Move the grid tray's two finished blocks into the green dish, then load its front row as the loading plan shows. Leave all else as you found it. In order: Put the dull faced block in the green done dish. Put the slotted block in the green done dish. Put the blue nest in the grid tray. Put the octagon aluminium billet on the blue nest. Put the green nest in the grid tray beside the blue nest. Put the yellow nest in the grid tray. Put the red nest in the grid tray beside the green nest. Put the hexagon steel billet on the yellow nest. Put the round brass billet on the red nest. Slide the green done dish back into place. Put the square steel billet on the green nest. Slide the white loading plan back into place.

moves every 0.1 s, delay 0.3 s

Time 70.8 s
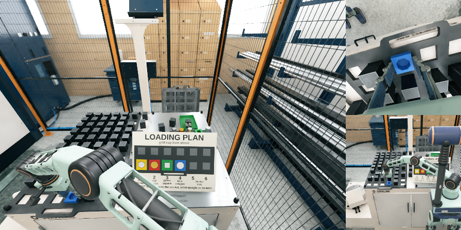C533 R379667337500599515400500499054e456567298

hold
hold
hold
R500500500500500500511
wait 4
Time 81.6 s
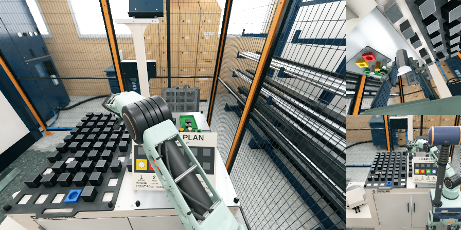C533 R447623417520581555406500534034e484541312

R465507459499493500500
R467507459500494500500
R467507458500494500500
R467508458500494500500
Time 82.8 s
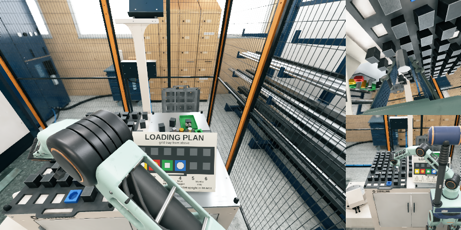C533 R401635363504581558400501506034e467538287

R471522462500496500500
R477525469
R484525479
R491521489500499501500
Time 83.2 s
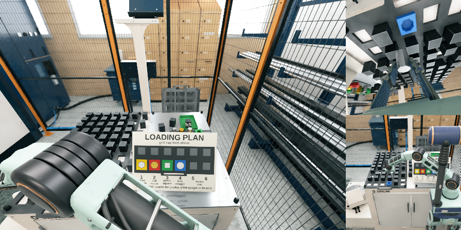C533 R387642346501581558400501500034e459544280

R496514496
R500506499
hold
hold
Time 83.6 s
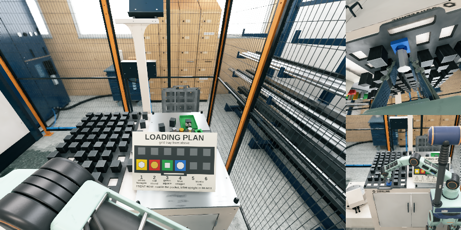C533 R379653336500581558400501498034e453552275

hold
hold
R500500501501501500500
R500500501501502500500
R500502500501501500500
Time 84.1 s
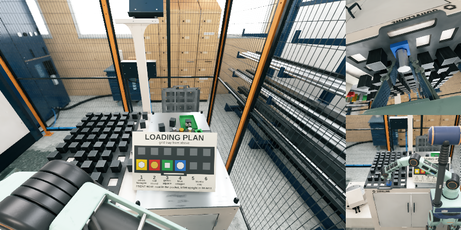C533 R379654335499581558400500498034e453553275

R500503499
R500505499
R500505500
R500505500
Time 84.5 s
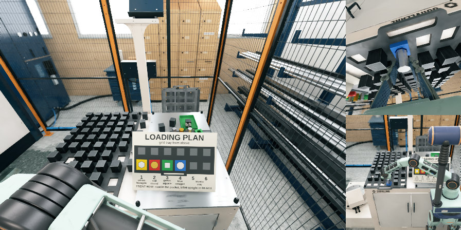C533 R379655336500581559400501499034e452554275

R500505499
R500505499
R500505500
R500504500
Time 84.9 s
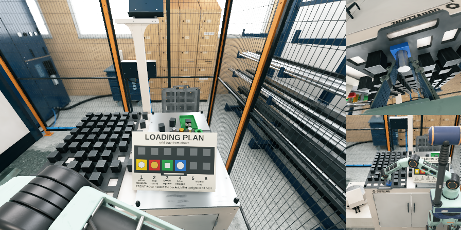C533 R379657336500581559400500499034e451555275

R501504500e500502504
R500504500
R500505500
R500505500
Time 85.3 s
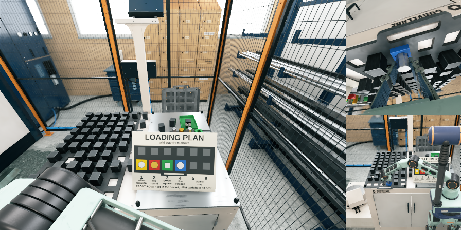C533 R379660336500580559400500499034e451557275

R501505500
hold
hold
hold
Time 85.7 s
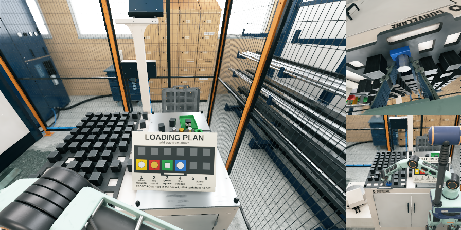C533 R378661336500580559400500499034e450558276

R500500500500500500500
hold
hold
hold
R500501500500500500510
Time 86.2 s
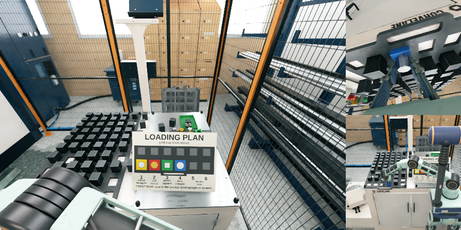C533 R378661336499580560400500499034e450558275

hold
hold
hold
R500498500
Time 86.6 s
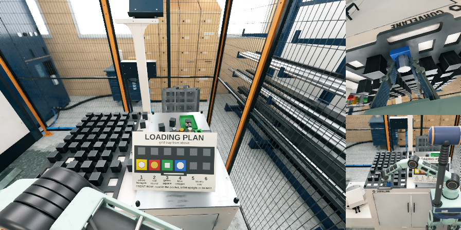C533 R378661336499580560400500499040e450558275

R500495500
R501490499
R501482499
R502476503
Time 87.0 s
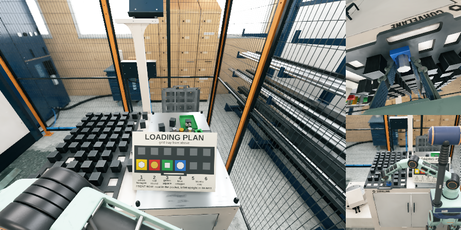C533 R378661336499580560400500499045e450558275

R507477513
R513481524500500500521
R520485535
R525488543
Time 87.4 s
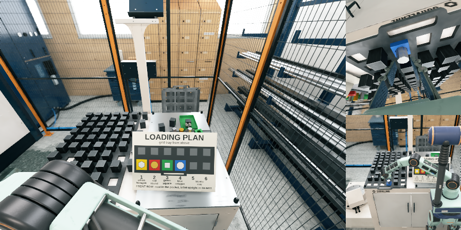C533 R379653337499580560400500499045e452553275

R527491546499499500500
R527493546
R527494546500499500500
R526495546500499500500
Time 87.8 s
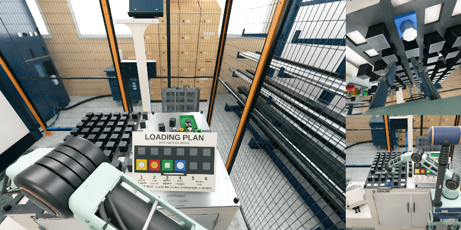C533 R389646353499580560400500499048e458546281

R527496547500499500500
R527497546500498500500
R526498545500498500500
R527498546500498500500
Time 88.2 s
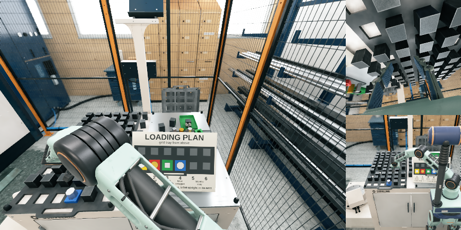C533 R401644373498581559400500497066e465543291

R527498546e519504527
R528498546500499500500
R530498544500498500500
R531498543
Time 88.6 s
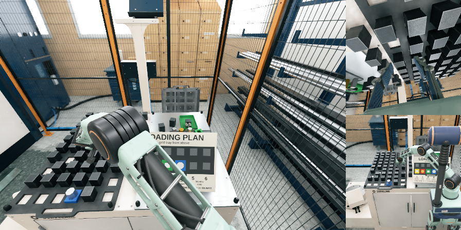C533 R413643393497581559400501494066e473543302

R533498542500498501500
R535498541500497501500
R537497539
R538497536500498500500
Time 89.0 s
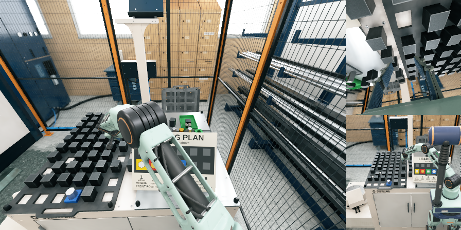C533 R427642413496581558400501492066e481545313

R540498535
R543498533500498500500
R544498530500498500500
R547497527501498500500
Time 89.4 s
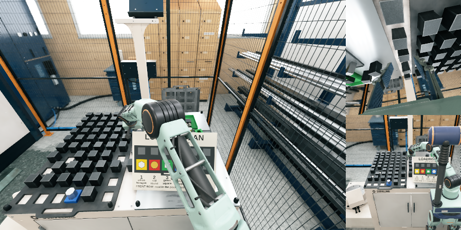C533 R443641430494581558401501488066e493548323

R548498523500498500500
R549497520500498500500
R550497517500498501500e539499509
R551498513e540499506
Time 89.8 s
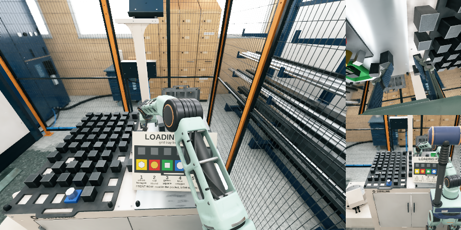C533 R464640442492581558401501485066e506550330

R553498510500498500500
R553498507
R553497504500499500500
R553498502500499500500
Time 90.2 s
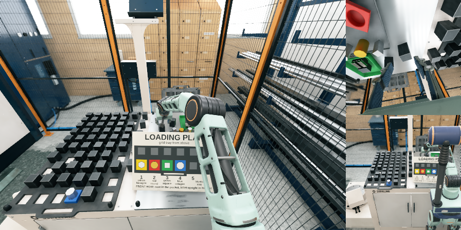C533 R486639449490581557401500483066e522549334

R554499502500498500500
R554500502
R554501502499499500500
R552503502
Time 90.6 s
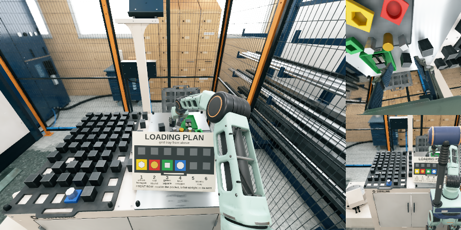C533 R510638450489581557402501480066e538548333

R553505502500499500500
R550509502
R543512502
R530515501e522516499
